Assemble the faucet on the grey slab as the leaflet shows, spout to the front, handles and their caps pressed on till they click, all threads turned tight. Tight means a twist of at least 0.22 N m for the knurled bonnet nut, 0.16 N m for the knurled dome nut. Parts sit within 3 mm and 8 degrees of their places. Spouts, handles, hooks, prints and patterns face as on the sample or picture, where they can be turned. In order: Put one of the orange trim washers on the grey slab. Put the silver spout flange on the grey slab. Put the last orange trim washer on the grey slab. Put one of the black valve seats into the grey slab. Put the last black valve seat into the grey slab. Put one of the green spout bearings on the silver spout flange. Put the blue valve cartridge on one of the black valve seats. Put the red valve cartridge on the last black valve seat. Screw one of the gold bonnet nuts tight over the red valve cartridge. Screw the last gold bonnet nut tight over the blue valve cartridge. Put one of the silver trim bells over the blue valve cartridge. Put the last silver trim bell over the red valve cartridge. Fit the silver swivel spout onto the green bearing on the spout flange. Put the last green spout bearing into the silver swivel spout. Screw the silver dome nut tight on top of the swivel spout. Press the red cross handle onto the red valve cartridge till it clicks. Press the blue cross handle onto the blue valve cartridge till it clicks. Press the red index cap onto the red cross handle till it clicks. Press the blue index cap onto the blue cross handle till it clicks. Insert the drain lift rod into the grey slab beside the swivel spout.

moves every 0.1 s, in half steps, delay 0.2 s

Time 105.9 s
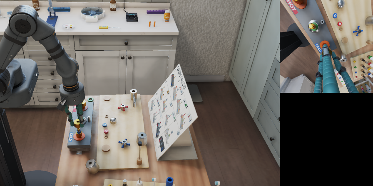C537 R432738508504600502594495535035e397614500

R500518500
R500520500
R500520500
R500518500
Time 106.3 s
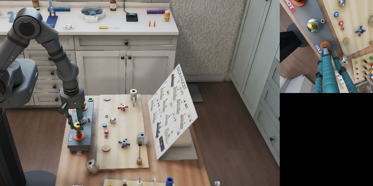C537 R432743508504600503594495535035e401617501

R500518500
R500518500
R500518500
R500516500
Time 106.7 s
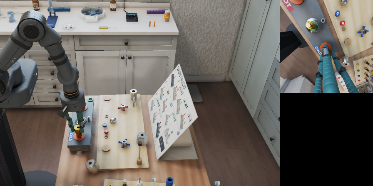C537 R432747508504600503594495535035e404619501

R500510500
hold
hold
R500502500
